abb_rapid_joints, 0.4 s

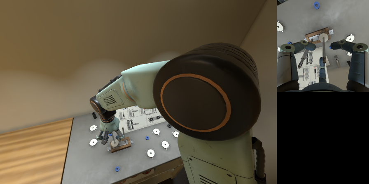R joints -31 15 110 -5 49 -8, 373 224 998, 0 0 -100, 74 67 0, 46, tips 0 -29 132, 28 14 133, -28 14 133. Torso joints 273. Base. Camera 55 184 1534, 74 -24 -63, -30 -95 0
MoveAbsJ [-30.6,15.1,109.7,-5.2,48.5,-8.3], vmax, fine, tool0;
g_MoveTo 45.5;
Set_thumb [0.0,-29.2,131.7];
Set_index [28.0,14.3,132.7];
Set_middle [-28.2,14.4,132.6];
Set_torso [273.3];
Set_base [0.0,0.0,0.0];

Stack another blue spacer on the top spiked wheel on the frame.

MoveAbsJ [-29.8,15.8,100.3,-4.5,57.5,-12.8], vmax, fine, tool0;
g_MoveTo 47.3;
Set_thumb [0.0,-31.0,132.2];
Set_index [27.9,15.2,132.7];
Set_middle [-28.0,15.4,132.6];
Set_base [-0.1,0.1,0.0];
